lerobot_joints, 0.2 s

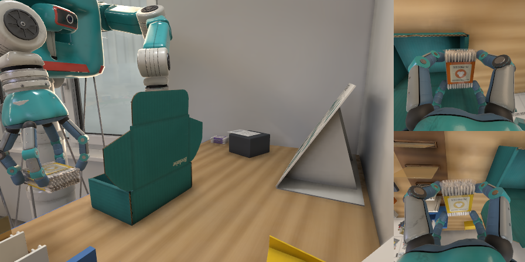R joints 78 63 -112 113 64 -46 41, 406 -298 925, 16 2 -99, 80 58 14, 73, tips 0 -47 123, 41 0 123, 0 40 123, -44 0 123. L joints 84 3 -106 56 97 -64 10, 452 -8 895, 0 10 -99, -50 86 9, 77, tips 0 47 123, 41 0 123, 0 -43 123, -44 0 123. Torso joints 592. Base. Camera 747 -558 1057, -33 92 -20, 94 33 -2
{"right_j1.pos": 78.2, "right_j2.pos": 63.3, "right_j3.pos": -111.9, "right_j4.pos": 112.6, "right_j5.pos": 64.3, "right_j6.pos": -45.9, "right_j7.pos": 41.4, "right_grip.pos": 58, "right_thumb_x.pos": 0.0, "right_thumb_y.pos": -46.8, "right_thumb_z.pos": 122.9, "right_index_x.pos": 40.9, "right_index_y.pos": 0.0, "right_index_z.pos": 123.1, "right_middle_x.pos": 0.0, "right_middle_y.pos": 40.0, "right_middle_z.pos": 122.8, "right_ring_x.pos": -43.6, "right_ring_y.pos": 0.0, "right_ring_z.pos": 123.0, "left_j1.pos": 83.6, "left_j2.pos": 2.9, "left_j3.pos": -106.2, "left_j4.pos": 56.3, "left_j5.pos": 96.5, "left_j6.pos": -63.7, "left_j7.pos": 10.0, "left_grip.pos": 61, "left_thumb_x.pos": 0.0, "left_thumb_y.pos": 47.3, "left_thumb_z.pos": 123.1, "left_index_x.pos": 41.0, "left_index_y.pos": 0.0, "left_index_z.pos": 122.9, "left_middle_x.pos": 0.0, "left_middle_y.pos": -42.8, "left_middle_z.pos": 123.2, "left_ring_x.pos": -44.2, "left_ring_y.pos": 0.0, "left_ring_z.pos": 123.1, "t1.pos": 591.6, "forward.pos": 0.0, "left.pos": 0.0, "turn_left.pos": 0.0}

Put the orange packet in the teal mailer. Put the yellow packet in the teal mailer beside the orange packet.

{"right_j1.pos": 78.2, "right_j2.pos": 63.2, "right_j3.pos": -111.9, "right_j4.pos": 112.6, "right_j5.pos": 64.5, "right_j6.pos": -46.1, "right_j7.pos": 41.4, "right_grip.pos": 46, "right_thumb_x.pos": 0.0, "right_thumb_y.pos": -41.3, "right_thumb_z.pos": 122.6, "right_index_x.pos": 30.9, "right_index_y.pos": 1.0, "right_index_z.pos": 121.7, "right_middle_x.pos": -2.0, "right_middle_y.pos": 28.0, "right_middle_z.pos": 120.8, "right_ring_x.pos": -30.1, "right_ring_y.pos": 1.0, "right_ring_z.pos": 121.0, "left_j1.pos": 82.9, "left_j2.pos": -3.4, "left_j3.pos": -105.3, "left_j4.pos": 48.7, "left_j5.pos": 97.1, "left_j6.pos": -64.4, "left_j7.pos": 9.6, "left_grip.pos": 49, "left_thumb_x.pos": 0.0, "left_thumb_y.pos": 42.5, "left_thumb_z.pos": 122.9, "left_index_x.pos": 30.9, "left_index_y.pos": 0.0, "left_index_z.pos": 121.1, "left_middle_x.pos": -3.0, "left_middle_y.pos": -30.8, "left_middle_z.pos": 121.2, "left_ring_x.pos": -30.0, "left_ring_y.pos": 0.0, "left_ring_z.pos": 121.3, "t1.pos": 592.1, "forward.pos": 0.0, "left.pos": 0.0, "turn_left.pos": 0.0}
